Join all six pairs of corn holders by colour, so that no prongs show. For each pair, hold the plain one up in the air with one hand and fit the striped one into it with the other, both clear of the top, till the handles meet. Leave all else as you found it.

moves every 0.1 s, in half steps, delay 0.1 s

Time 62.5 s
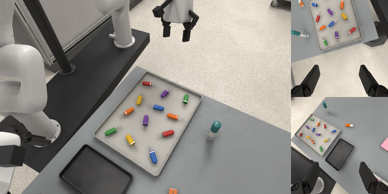C554 R449593275557581516505516401089e399549370 L526611394494589456437531571089e454542495

hold
Re482498498
Re455494494
Re436492490
Re431494487
Re431496484
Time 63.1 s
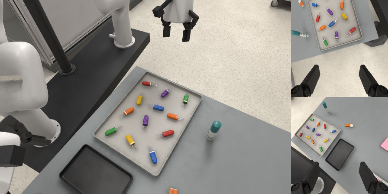C554 R449593275557581516505516401089e388548368 L526611394494589456437531571089e454542495

Re432500483
R501502501500502500460e442502484 L499500499500500500460
R503506506501504504460e462504493 L497502497500498500460
R508512514503508509460e483506503 L493506493500496503460
R515522524507514513460 L489510489499494504460
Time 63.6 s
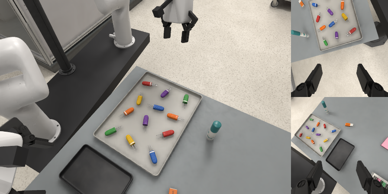C554 R450595276555582515501517402061e376548365 L526611393494589456436531570063e454542494

R521532533510520518473 L483514483500492506471
R527540538513524524500 L478518477500490508500
R529542544514528526500 L471522470500486508500
R531544545514528526500 L466526466499484510500
R529544547513528527500 L462528462499482510500
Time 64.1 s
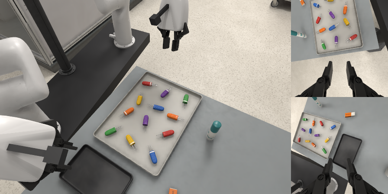C554 R457604286542590515477526406034e378549369 L519616387493589455427526563034e455541493

R531546545513528527500 L463532460498480513500
R528546545513528524500 L461532460498482513500
R529544544510528521500 L461530460498482513500
R531542545501528516500e511512523 L461530460498480513500
R532542544491528508500 L461530460498480513500
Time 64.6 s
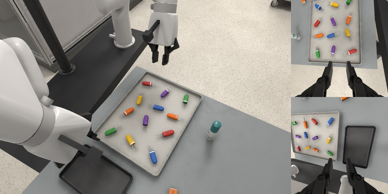C554 R465616297526595514449526418034e381550371 L510624377490588453415518550034e458541488

R532542544483528500500 L461532460497480514500
R532544541476528496500 L459530459498482513500
R531542543470526493500 L461530460498480513500
R531544543468526493500 L461528460497480511500
R531542540468528490500e471566559 L463528463497482511500
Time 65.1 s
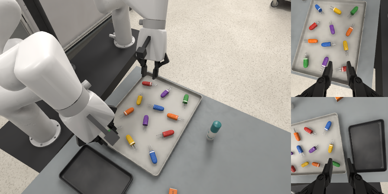C554 R473627307528595488431512429034e376562385 L500632367489586450406507534034e462540482

R534542543468528490500e478568555 L469526469499484510500
R531538540469526491500e486566548 L475522472499488507500
R527536536473522493500e491558540 L479516476499490507500
R521528527480518494500 L485512484500492506500
R513520518487512496500 L490506490499494504500
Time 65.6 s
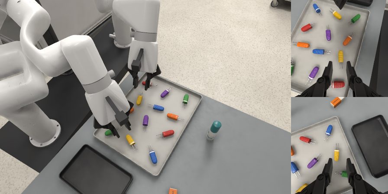C554 R480636317528587460417501444034e373576397 L493637360488585448403501524034e465540476

R508510511492506497500 L494504494
L497502497
hold
hold
hold
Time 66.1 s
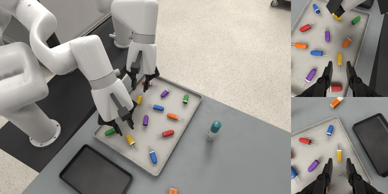C554 R481637318528585456415500447034e373579398 L492637359488584448403500523034e465540475

R503506497
R506516492
R510530485
R513540479
R514540477
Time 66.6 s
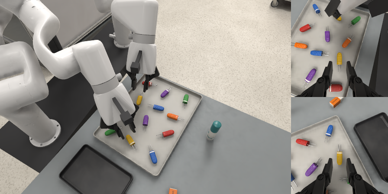C554 R483643315528585456415500447034e378575397 L493637359488584448403500523034e465540475

R513534482500500500466
R507520490
R504510496
hold
hold
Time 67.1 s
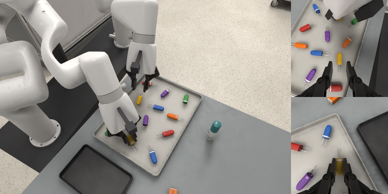C554 R485647313528585456415500447017e384572396 L493637359488584448403500523034e465540475

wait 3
R499492501
R499482504501500499500e484510504
R504460507503498494500e480508503
R513444510507496493500e480502497
R528420512513496490500e487488490
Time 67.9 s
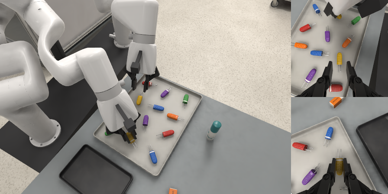C554 R486641314531585458416504445017e381573396 L493637359488584448403500523034e465540475

R540408514517494486500e496478484
R549400513521492482500e503466475 L500498500
R555404513524492479500
R556408512526492478500 L501498499
R552420513526490478500 L501500499500498500500
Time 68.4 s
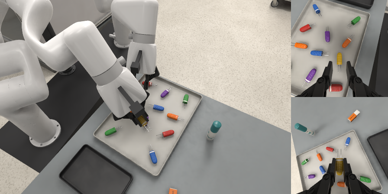C554 R496619317545586474421524443017e381567391 L493637359488584448403500523034e465540475

R549432513528490475500
R547446513528488475500e503458452
R541458513528488475500 L499500501
R538464513528490475500
R530472510526492478500
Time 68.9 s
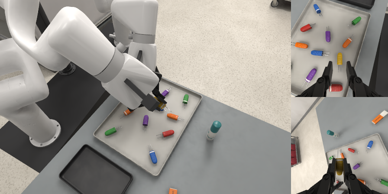C554 R509603320565576501436555447017e382554377 L493637359488584448402500522034e465540475

R525476509521492482500
R516484507513494487500
R511490503509496492500
hold
hold
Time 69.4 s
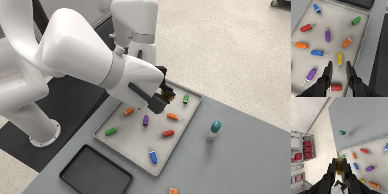C554 R513600321572568513445568451017e382550371 L493637359488584448402500522034e465540475

hold
L500508494
L497518489
R500500500 L494532480
L493540476
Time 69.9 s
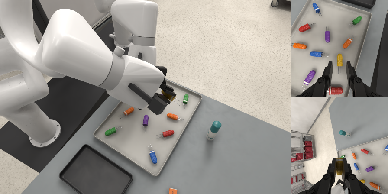C554 R513600322572568513445568451017e382550371 L492640357488584448402500522034e467541472

L495542475
L496536479500500500466
L499520484
L499510493
L499502499499500499500
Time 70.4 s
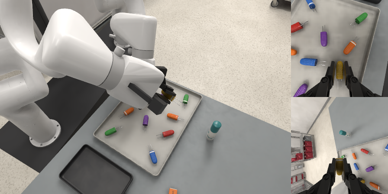C554 R513599322572568513445568451017e382550371 L491648353488584448402500522018e471543464

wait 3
L500502500
hold
hold
L500492503
R501500501 L503480506
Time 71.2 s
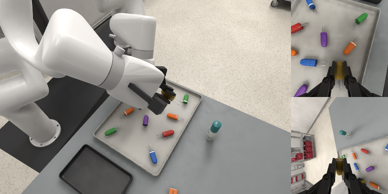C554 R513599322572568513445568451017e382550371 L491648353488584448402500522018e471542464

L513460507497496506500
L521448507494492511500
L532440507490486521500
L538440502489482525500
L545444500487480530500
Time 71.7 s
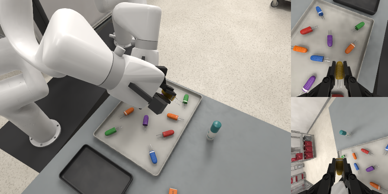C554 R513599322572568513445568451017e382550371 L496636354484580443402491515018e468541472

L547446499484480532500
L550446499483478531500
L550450499483478531500
L547452499484480532500
L550456499484478532500
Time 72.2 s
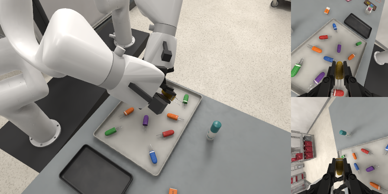C554 R513599322572568513445568451017e382550371 L507623354476566429406466500018e468540475

L550462499484478532500
L547466499483478531500
L549470502483478531500
L551468500484478532500
R501502504504500499500 L547470499484480532500
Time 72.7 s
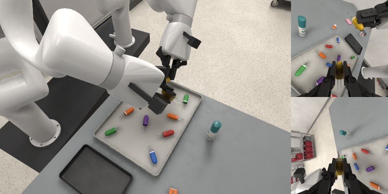C554 R513599322572568513445568451017e382550371 L520614354475549416420441489018e471541474

R503502511507498496500 L550472499484478532500
R507504524513496490500 L551476500483478531500
R510506535517494483500 L555478499484478530500
R512510547524492479500e490492482 L562484500484478530500
R514510557527490476500e493490479 L565490500483478531500
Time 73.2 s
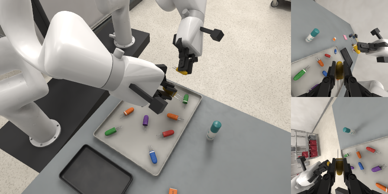C554 R515600327577560521453576456017e380548368 L533608353481531407442420485018e475541472

R515508558530488473500e499488476 L569494502483478531500
R517510562530488473500 L569494502484478532500
R518510564530488473500 L568494500484478532500
R518510569530488473500 L564496499483478531500
R522512571533488473500 L554496498483478531500
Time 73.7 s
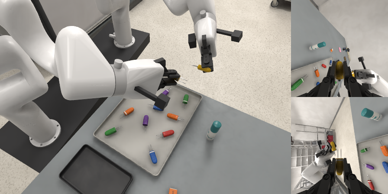C554 R519603343585534541475593474017e382545361 L550606353493514401470405489018e483544468

R525510568533490473500 L535496496484478530500
R528508557528490475500 L517496494486478528500
R529506541521492479500 L501500493487480527500
R530502521517494486500 L493500493490486521500
R524498510513496490500 L492498497493490513500
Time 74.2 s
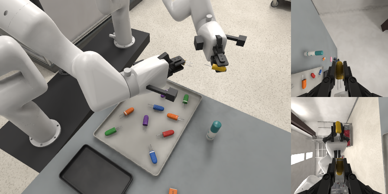C554 R526605357585505553497600496017e393541347 L556605352509502400496400498018e483544466

R518498502 L491498503
R513502496 L487502501
R509500497 L489500503
R506500497500500500500 L493500504
R503500497 L494500503
